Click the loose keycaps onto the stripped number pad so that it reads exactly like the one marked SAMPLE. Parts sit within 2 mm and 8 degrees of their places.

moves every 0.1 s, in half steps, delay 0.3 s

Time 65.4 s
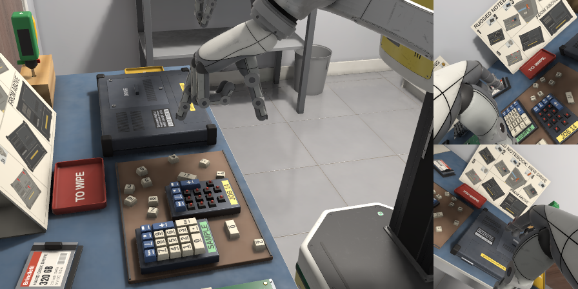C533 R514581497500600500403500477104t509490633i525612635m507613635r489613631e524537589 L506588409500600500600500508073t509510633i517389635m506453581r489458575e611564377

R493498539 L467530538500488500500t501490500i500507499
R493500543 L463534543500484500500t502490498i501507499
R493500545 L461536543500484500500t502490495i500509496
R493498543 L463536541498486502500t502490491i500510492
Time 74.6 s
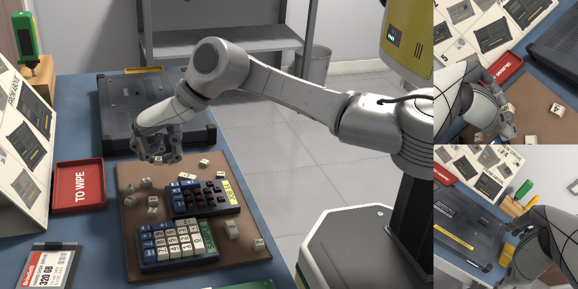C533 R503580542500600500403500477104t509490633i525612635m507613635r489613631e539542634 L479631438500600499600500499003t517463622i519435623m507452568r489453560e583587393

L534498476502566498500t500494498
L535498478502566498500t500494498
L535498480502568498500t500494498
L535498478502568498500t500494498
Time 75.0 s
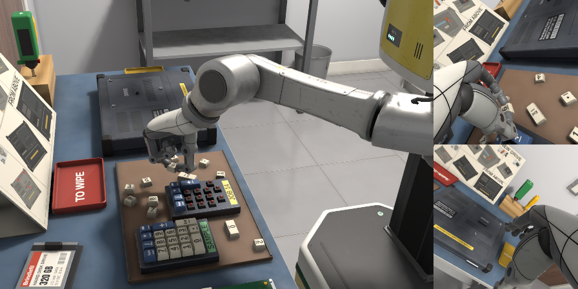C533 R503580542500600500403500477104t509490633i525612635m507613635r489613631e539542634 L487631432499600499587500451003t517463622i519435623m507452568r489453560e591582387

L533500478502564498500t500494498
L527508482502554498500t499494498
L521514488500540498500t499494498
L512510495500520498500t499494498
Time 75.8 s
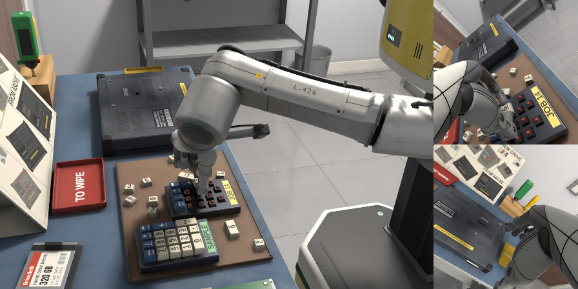C533 R503580542500600500403500477104t509490633i525612635m507613635r489613631e539542634 L498633424499600500526500403003t517463622i519435623m507452568r489453560e588583389

Lt499494498
Lt499494498
L502498504t499494498
Lt499494498
Lt499494498
Lt499494498
Lt499494498
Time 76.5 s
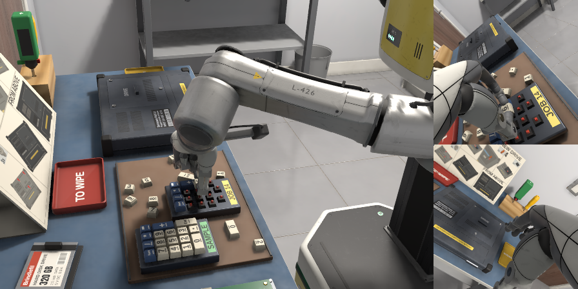C533 R503580542500600500403500477104t509490633i525612635m507613635r489613631e539542634 L498633424500600500526500403003t517463622i519435623m507452568r489453560e588583389

L500498498t499494498
L498498496t499494498
L498498498t499494498
L500500500t499494498
L502502500t499494498
L502506500500498500500t499494498
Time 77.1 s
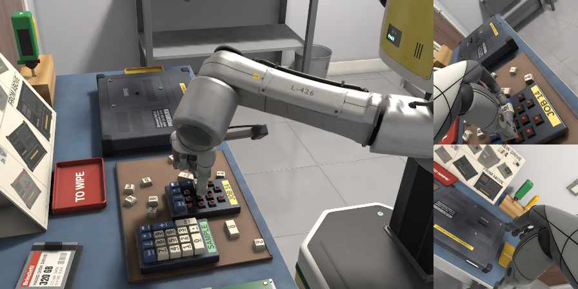C533 R503580542500600500403500477104t509490633i525612635m507613635r489613631e539542634 L497633424500600500526500403003t517463622i519435623m507452568r489453560e587583389

L502506502t499497499i500502499
Lt500501500i500499500
hold
Lt500501500
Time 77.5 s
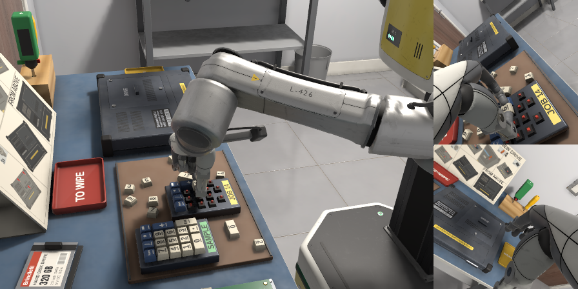C533 R503580542500600500403500477104t509490633i525612635m507613635r489613631e539542634 L497634424500600500527500404003t517463622i519435623m507452568r489453560e587584390

Li500498501
Lt500501500i500497501
L502494500498500500500i499497501
L502488500494500498500i499496501
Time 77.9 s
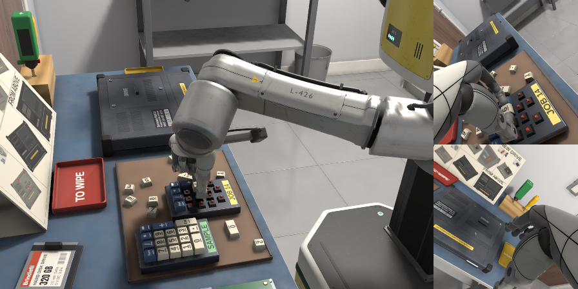C533 R503580542500600500403500477104t509490633i525612635m507613635r489613631e539542634 L497635424500600500527500404005t517465622i519435623m507452568r489453560e587584390

L502486494486500497500m500500501
L501490484480500495500i500499500m500501506r500502505
L499494486484500495500i500501500e481480511
L502498494492500497500i500501500m500500506r500501506
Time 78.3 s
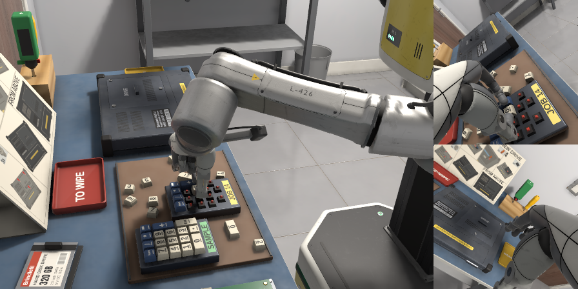C533 R503580542500600500403500477104t509490633i525612635m507613635r489613631e539542634 L497634423501600498527498404008t517466622i518432624m507452568r489453560e587583390

L502496500m500500506r500501506
Lm500500502
Lm500500502r500501503
L502510500m500500502r500501502
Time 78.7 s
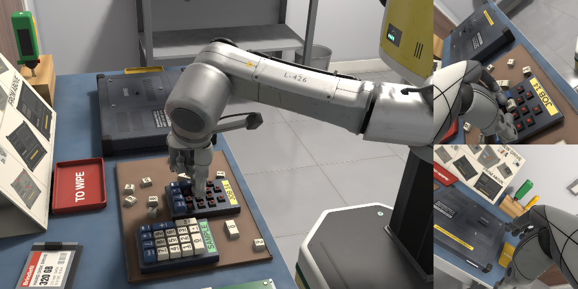C533 R503580542500600500403500477104t509490633i525612635m507613635r489613631e539542634 L497633420504599488527487404007t517466622i518432624m507453574r489455566e585579391

L502524500
L502524500m500500502
L504518498m500500502
Li499497503
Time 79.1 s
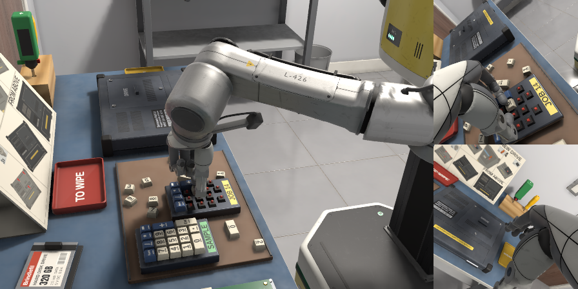C533 R503580542500600500403500477104t509490633i525612635m507613635r489613631e539542634 L497634420504599488527487404007t517466622i518432624m507453577r489456571e585580391

Li499496504
Li499495505
L502502494508498503500i499494505
L497486492521496507500
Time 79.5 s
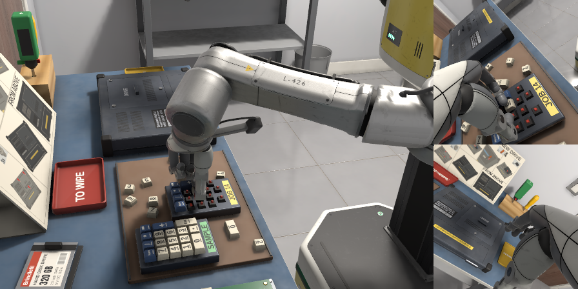C533 R503580543500600500403500477104t509490633i525612635m507613635r489613631e539542634 L497635421503599488527488404005t517466622i519435621m507453580r489457571e585581391

L481478493521484507500i498493505
L458476499510468503500i499498501
L440482504502454502500i500502498
L430490507498446502500i501503497
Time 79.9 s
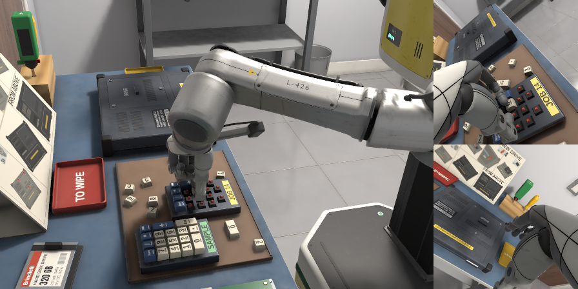C533 R503580542500600500403500477104t509490633i525612635m507613635r489613631e539542634 L496634420501600495528495404007t517466622i518431625m507453580r489457572e586582390

L424496505498444502500e464494527
L422498505500444502500i500501499e462492531
L432500503500448502500i500501500
L446502504498458504500
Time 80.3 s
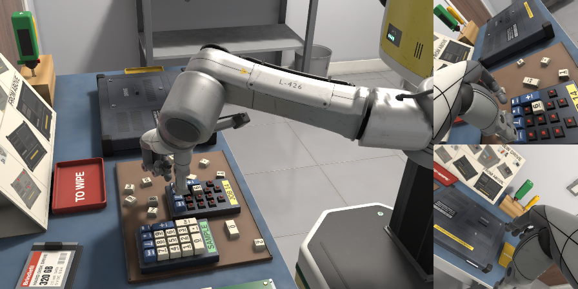C533 R503580542500600500403500477104t509490633i525612635m507613635r489613631e539542634 L484631420501600500557500418008t517466622i518431624m507453580r489457572e583581393

L468500502498474504500
L490498503
L500498500498498502500
hold
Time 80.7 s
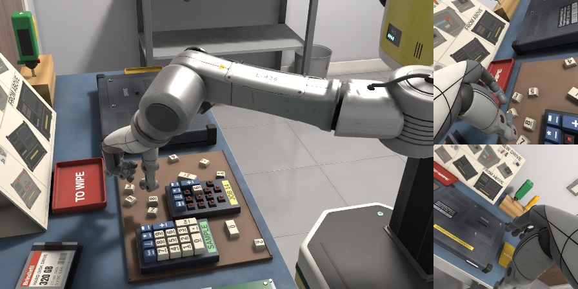C533 R503580542500600500403500477104t509490633i525612635m507613635r489613631e539542634 L469631421501600501583500444007t517466622i518432624m507453580r489457572e576580398

hold
L502512502500498500500
L502530502500494500500
L502538500
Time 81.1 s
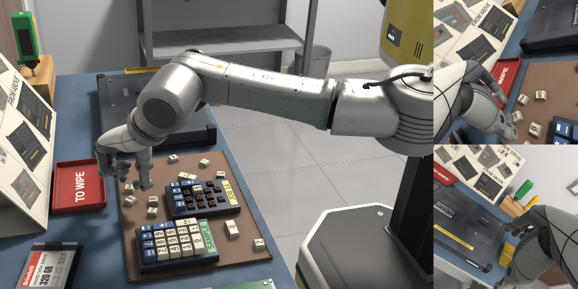C533 R503580542500600500403500477104t509490633i525612635m507613635r489613631e539542634 L467631421500600500585500447007t517466622i518432624m507453580r489457572e575580399

L502532500
L502524502
L502514502t500499500i500501500
L502506500t501496500i501504500
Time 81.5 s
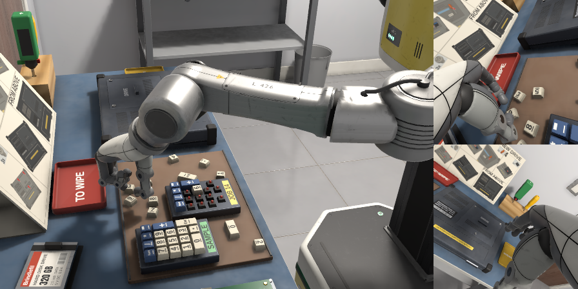C533 R503580542500600500403500477104t509490633i525612635m507613635r489613631e539542634 L467637421500600500586500449007t517466622i518432624m507453580r489457572e575583399

L504502500t501495500i501505500
Lt501495500i500505500
Lt500499499i500502499
Lt500496498i500505497m500500498r500500498
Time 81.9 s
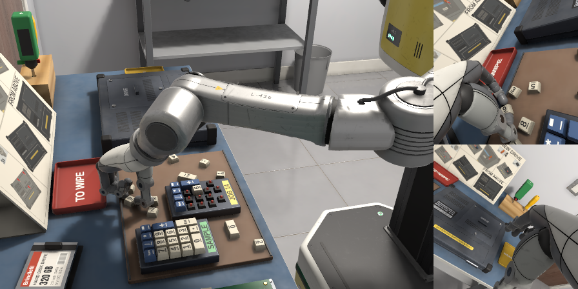C533 R503580542500600500403500477104t509490633i525612635m507613635r489613631e539542634 L467641421500600500586500449005t517465622i519433624m507453580r489457572e575585399

Lt500494497i501507496m500500496r500500497
Lt500493498i501506497r500500497
Lt500493498m500500497r500500497
Lt500493498m500500497r500500497
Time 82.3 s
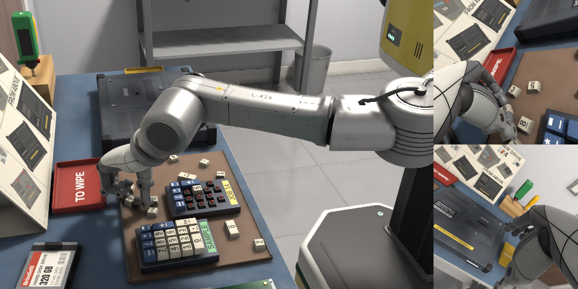C533 R503580542500600500403500477104t509490633i525612635m507613635r489613631e539542634 L467641421500600500586500449003t517463622i519435624m507453580r489457571e576585399

L502492502t500493498m500500497r500500497
L502484502t500493498m500500497r500500497
L506468502500494500500t500493498m500500497r500499497
L516456501500488500500
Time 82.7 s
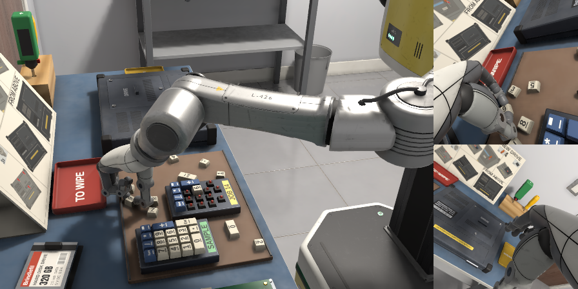C533 R503580542500600500403500477104t509490633i525612635m507613635r489613631e539542634 L467641421500600500586500449003t517463622i519436623m507453575r489457567e576585399

L532456502500472500500t500493498m500500497r500499497
L550468502500456500500
L561482506500446500500
L563494506500444500500t500493498m500499498r500498499e546496467
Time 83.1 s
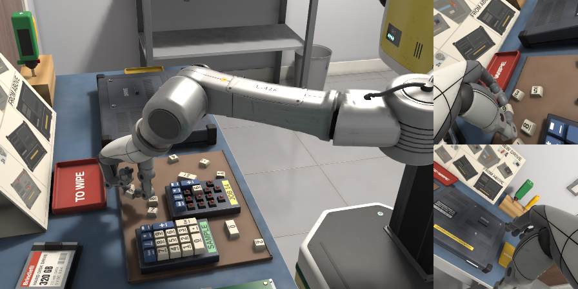C533 R503580542500600500403500477104t509490633i525612635m507613635r489613631e539542634 L469635421500600500588500453002t517463622i519435623m507453571r489456563e578583397

L561500506500444500500
L561500506500444500500t500494498
L554506504500452500500t500494498
L544514503500460498500t500494498
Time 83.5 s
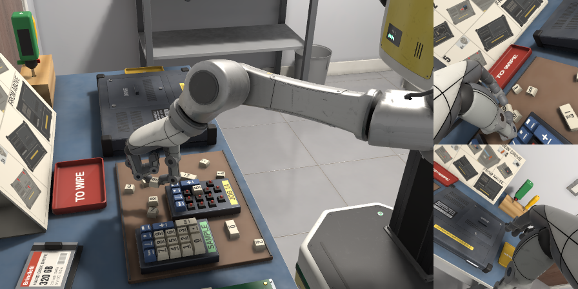C533 R503580542500600500403500477104t509490633i525612635m507613635r489613631e539542634 L480631422500600500599500489002t517463623i519435623m507453569r489455561e589580388

L528512502500474498500t500493498
Lt500493498
Lt500493497
Lt500494497
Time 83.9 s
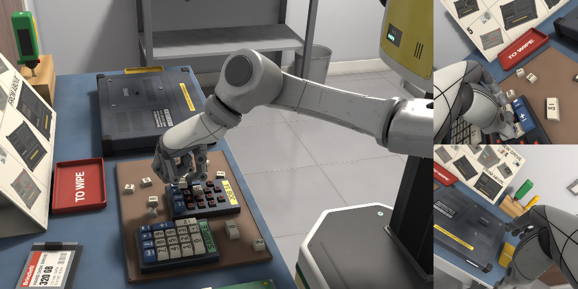C533 R503580542500600500403500477104t509490633i525612635m507613635r489613631e539542634 L491632423499600500597501525003t517463623i519435623m507452568r489454561e595582384

L502500500t500494497i501506498
L502500500500502498500t500494498
L500502502t500493498
L500502502500502500500t500493498
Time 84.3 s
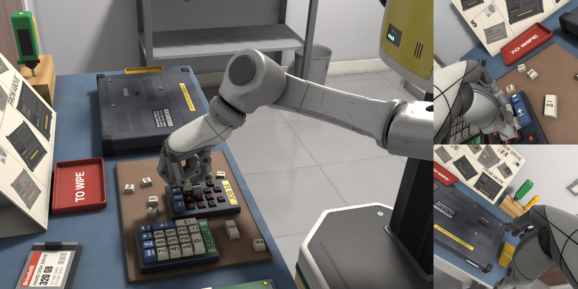C533 R503580542500600500403500477104t509490633i525612635m507613635r489613631e539542634 L493633423499600500596501529003t517463622i519435623m507452568r489454561e595583384

L502506502t500494498i501505498
L502506500t500497499i501502499
Lt500501500i499500500
L502500502i500499500
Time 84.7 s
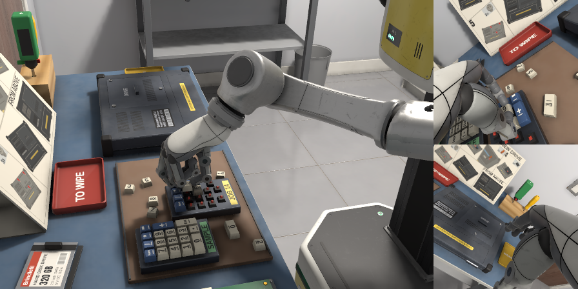C533 R503580542500600500403500477104t509490633i525612635m507613635r489613631e539542634 L492634423500600500596500528003t517463622i519436624m507452568r489454561e595583385

Lt500501500
Lt500501500i500498500
Lt500502500i500497500
L502494500502502498500t499503500i499497501
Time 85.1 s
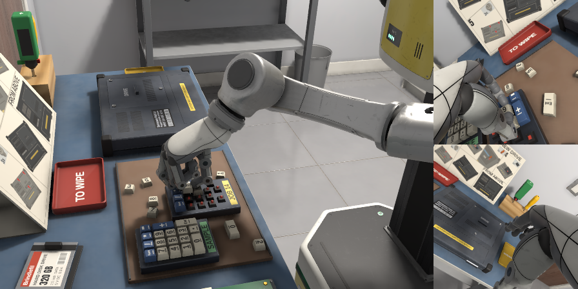C533 R503580542500600500403500477104t509490633i525612635m507613635r489613631e539542634 L493635423500600500596500528004t517464623i519435623m507452568r489454561e595584385

L502486500502502494500i499497501
L510486497503500488500m500500501
L522492496505498482500t500499500m500501506r500502505
L522494496505500484500t500499500i500501500r500501506
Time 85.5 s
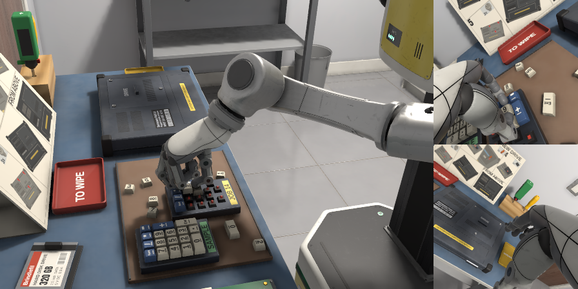C533 R503580542500600500403500477104t509490633i525612635m507613635r489613631e539542634 L493634423501600500596499527007t517466622i519433623m507452568r489454561e595583385

Lm500500507r500501506
Lm499500506r500501506
Lm499500505
Lr500501503
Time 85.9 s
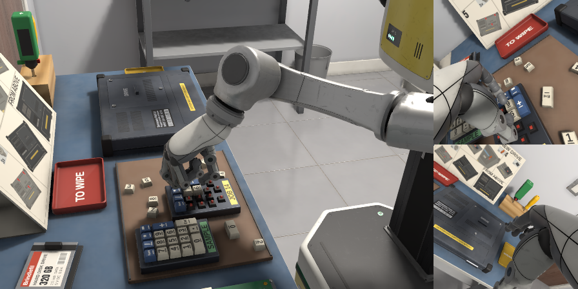C533 R503580542500600500403500477104t509490633i525612635m507613635r489613631e539542634 L496633422511599503596488527008t517466622i518432624m507453573r489455565e594580385

L502508500m500500502
L502524502
L502524502
Li500498501
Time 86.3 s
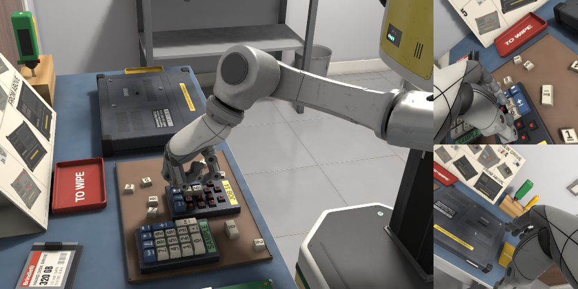C533 R503580542500600500403500477104t509490633i525612635m507613635r489613631e539542634 L496633422512599504595487527007t517466622i518432624m506453579r489456570e594580385

Li499497502
Li499497503
Li499496504
hold
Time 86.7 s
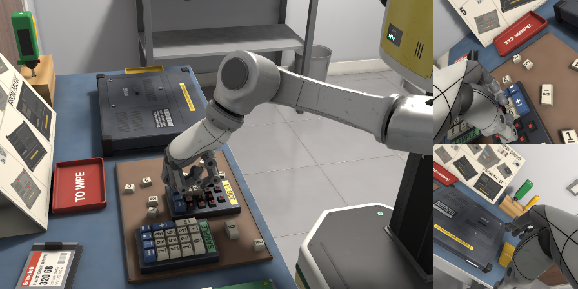C533 R503580542500600500403500477104t509490633i525612635m507613635r489613631e539542634 L496635422511599503596488527006t517466622i519434621m507453580r489456571e594581385

L510502499496500506500i499495505e508500495
L516486495493500521500e529498484
L527478480493500521500i499495504
L539476461499502510500i499499501
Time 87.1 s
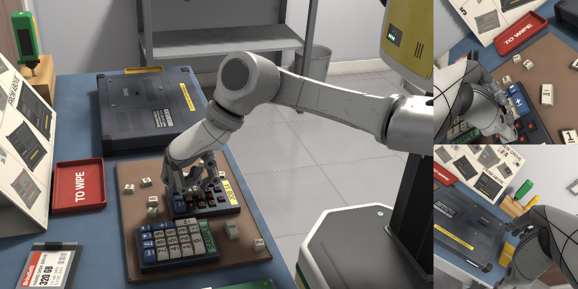C533 R503580542500600500403500477104t509490633i525612635m507613635r489613631e539542634 L496635422511599503596489527006t517466622i519434621m507453580r489456571e594581385

L550484444500504502500i500502498
L558494434500504498500
L554500438500504498500
L545502451i500501499
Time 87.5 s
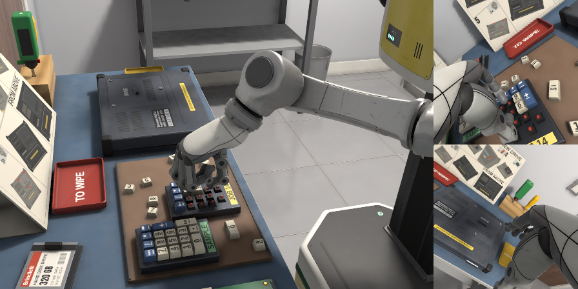C533 R503580542500600500403500477104t509490633i525612635m507613635r489613631e539542634 L500631418499600500596501527009t517466622i518429626m507453580r489456571e604579380

L528502470
L511500489500500500500
hold
hold
